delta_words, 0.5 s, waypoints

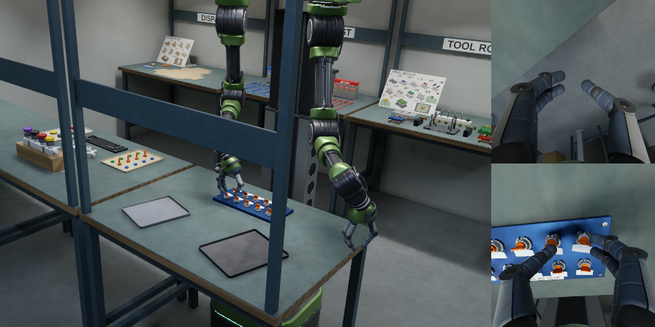R -30 853 1820, 0 100 -1, -78 1 62, 50, tips 0 -33 144, 12 34 147, -12 33 147. L 406 814 1359, 0 100 0, 98 0 20, 24, tips 0 21 145, 12 -20 147, -12 -20 146. Base. Camera 1727, 2 37 93, 100 -4 0

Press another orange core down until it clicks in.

R left 2 down 18 away 7 tipaway 1 tipleft 1 open 3t500496503i500500500m500499500 L left 1 down 1 near 1 tipaway 0 close 1t500499500i500499500m500500500 B500500500
